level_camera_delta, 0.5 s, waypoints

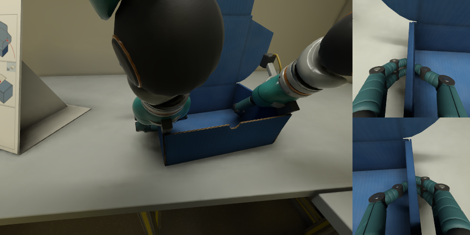R 192 196 318, -8 77 63, 98 -6 20, 4, tips 0 -12 144, 12 8 146, -12 8 146. L -38 190 255, -14 76 63, 97 -1 23, 10, tips 0 13 143, 12 -14 145, -12 -14 145. Base. Head -7 35. Camera 1043, 0 57 82, 100 0 0

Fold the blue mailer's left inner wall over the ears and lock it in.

R500509500502500501496t500516493i500487494m500485493 L502514500499500502490t500488494i500512495m500513496 B500500500
